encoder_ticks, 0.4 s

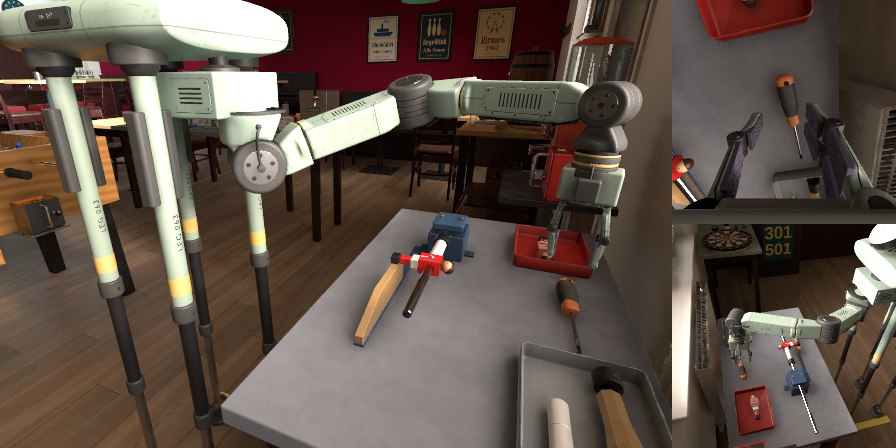R joints -45 109 97 73 69 89 -105, 829 84 888, 0 -1 -100, 98 -20 0, 53. Torso joints 593. Base. Camera 700 -639 1177, -39 85 -36, 91 41 -1
1537,3289,3151,2873,2835,3065,857,53,593,0,0,2048

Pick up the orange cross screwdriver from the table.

1548,3263,3190,2868,2850,3022,721,53,593,0,0,2048
